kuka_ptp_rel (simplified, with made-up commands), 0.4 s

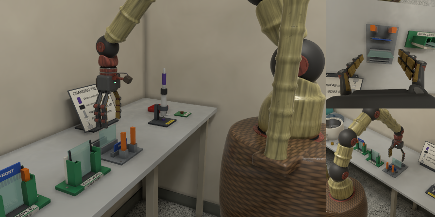R joints -22 26 28 84 1 43 -8, 605 232 931, -1 1 -100, -49 87 1, 112. Torso joints 259. Camera -266 746 1266, 71 -64 -28, -67 -75 1

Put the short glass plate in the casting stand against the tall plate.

PTP_REL {A1 -0.06, A2 -0.02, A3 0.10, A4 0.05, A5 -0.25, A6 -0.39, A7 0.25}
